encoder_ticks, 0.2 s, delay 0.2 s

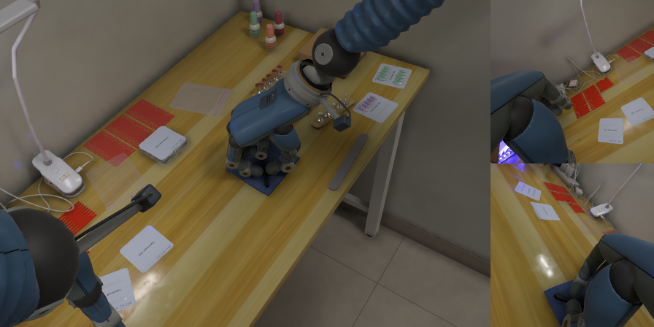R joints 95 45 37 78 -30 -9 -50, 743 -402 10, 0 0 -100, 82 57 -1, 0, tips 29 59 176, 33 89 179, 11 70 116, -18 64 105. L joints 123 -3 26 96 69 28 -66, 750 41 198, 0 0 -100, -100 0 0, 154, tips 26 17 196, 37 -167 199, 7 -168 200, -22 -169 194. Torso joints 343. Camera 344 89 776, 44 -48 -76, -80 -59 -10
3133,2555,2467,2941,1709,1948,1478,0,29,59,176,33,89,179,11,70,116,-18,64,105,3448,2018,2347,3144,2829,2370,1302,154,26,17,196,37,-167,199,7,-168,200,-22,-169,194,343

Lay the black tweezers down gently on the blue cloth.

3133,2555,2467,2941,1709,1948,1478,14,29,47,177,31,104,178,11,69,119,-18,65,106,3448,2018,2347,3144,2829,2370,1302,154,26,17,196,37,-167,199,7,-168,200,-22,-169,194,343
